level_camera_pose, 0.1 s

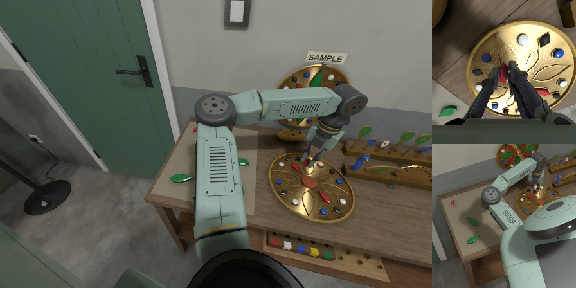R 352 471 400, 0 100 0, 67 0 -75, 18. Base. Camera 1307, 0 70 72, 100 0 0
R588618350500600500567500425018 B500500500

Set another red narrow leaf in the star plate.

R594618345500600500555500417011
